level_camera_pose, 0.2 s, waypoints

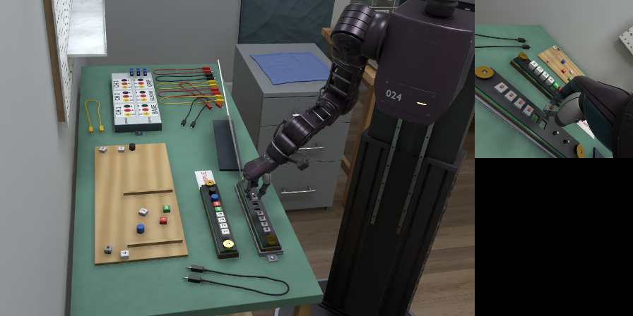R 105 822 1099, -1 100 0, -96 -1 -26, 4, tips 13 28 104, 13 51 105, 6 38 53, -8 36 47, -18 35 43. Base. Camera 896, 4 54 84, 100 -7 0
R526706525499600500404499474004t500500500i500500500m500500500r500500500l500500500 B500500500

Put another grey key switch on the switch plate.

R529711525500600500402500478000t501511496i502488496
